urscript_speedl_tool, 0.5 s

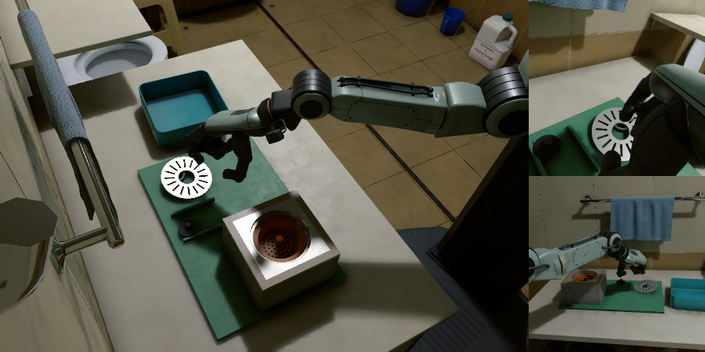R -59 756 610, -26 92 -30, -87 -10 48, 27, tips 22 24 129, 22 89 132, 8 52 89, -13 49 80. Camera 856, 5 78 62, 100 -6 0

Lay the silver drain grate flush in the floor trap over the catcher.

speedl(in_tool([-0.063, 0.050, 0.092, 0.09, 0.01, -0.19]), a=5)
rq_move(202)
set_thumb([0.000, 0.001, 0.000])
set_index([0.000, 0.000, -0.002])
set_middle([0.000, 0.000, 0.002])
set_ring([-0.002, 0.000, 0.000])
